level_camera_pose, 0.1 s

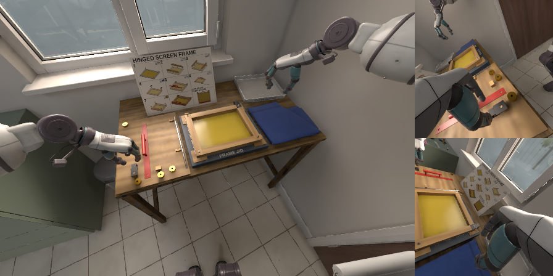R 314 416 590, 0 100 -1, -82 1 57, 50, tips 22 23 153, 30 93 155, 6 93 154. L -320 566 305, 0 100 1, -96 1 -30, 19, tips 21 -31 154, 23 -85 155, 9 -55 93. Base. Head -8 54. Camera 641, 0 80 59, 100 0 0
R579604398500600499418501557050t500500500i500500500m500500500 L420642326500600501404501470019t500500500i500500500m500500500 B500500500 E500500

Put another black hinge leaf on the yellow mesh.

Rm500501500 L420645326500600500404500471018
